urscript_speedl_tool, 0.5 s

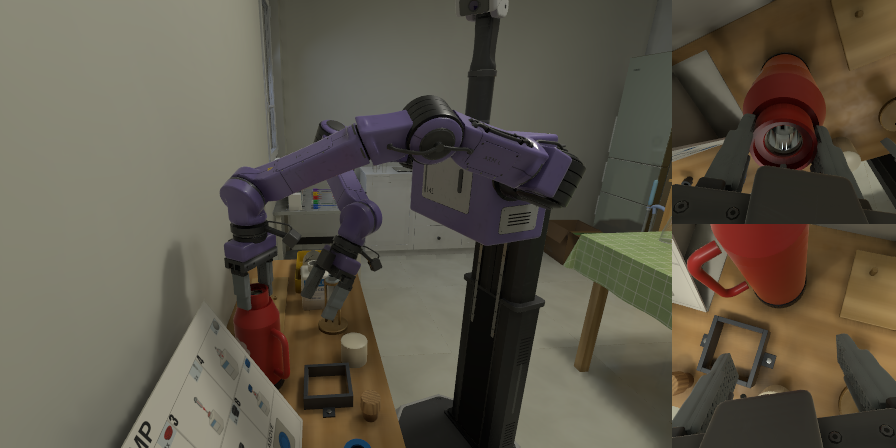R -44 413 705, -46 84 -27, -49 0 87, 94. L -164 355 635, -1 100 0, 49 1 87, 53. Base. Camera 564, 0 31 95, 100 1 0

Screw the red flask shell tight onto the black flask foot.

speedl(in_tool([0.000, 0.000, 0.000, 0.00, 0.00, 0.00]), a=5) # right
rq_move(0) # right
speedl(in_tool([0.001, 0.000, 0.007, 0.00, 0.00, 2.06]), a=5) # left
rq_move(139) # left
set_base([0.000, 0.000, 0.000])
